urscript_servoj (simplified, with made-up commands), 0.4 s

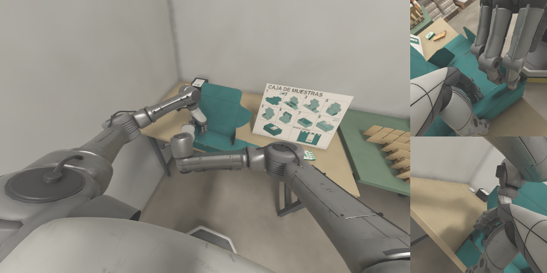R joints 67 -2 -91 89 9 -84 101, 532 271 875, 26 10 -96, 93 25 28, 76, tips 11 5 134, 24 97 135, 7 97 135, -11 97 131. L joints 46 43 -41 82 82 -88 -59, 644 271 828, -5 26 -96, 13 96 25, 40, tips 14 -23 134, 25 -78 135, 7 -80 135, -11 -74 131. Torso joints 743. Base. Camera 129 29 1438, 61 22 -76, 33 -94 0
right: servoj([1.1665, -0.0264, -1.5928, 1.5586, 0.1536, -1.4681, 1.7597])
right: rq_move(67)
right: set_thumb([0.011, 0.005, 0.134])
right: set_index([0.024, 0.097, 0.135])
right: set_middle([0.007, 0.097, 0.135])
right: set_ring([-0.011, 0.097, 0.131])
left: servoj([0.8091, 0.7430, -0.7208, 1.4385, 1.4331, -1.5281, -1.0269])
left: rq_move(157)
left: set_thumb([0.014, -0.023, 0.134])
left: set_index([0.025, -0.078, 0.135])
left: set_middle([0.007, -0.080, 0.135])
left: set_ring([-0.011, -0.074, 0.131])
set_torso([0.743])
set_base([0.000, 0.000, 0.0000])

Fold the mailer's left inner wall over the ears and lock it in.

right: servoj([1.1883, -0.0274, -1.6222, 1.5440, 0.1462, -1.4590, 1.8134])
right: rq_move(92)
right: set_thumb([0.012, 0.010, 0.134])
right: set_index([0.024, 0.091, 0.135])
right: set_middle([0.007, 0.091, 0.135])
right: set_ring([-0.011, 0.091, 0.131])
left: servoj([0.8100, 0.7406, -0.7258, 1.4354, 1.4274, -1.5277, -1.0280])
left: rq_move(196)
left: set_thumb([0.015, -0.043, 0.129])
left: set_index([0.024, -0.068, 0.134])
left: set_middle([0.007, -0.073, 0.134])
left: set_ring([-0.011, -0.072, 0.131])
set_base([0.000, 0.000, 0.0001])
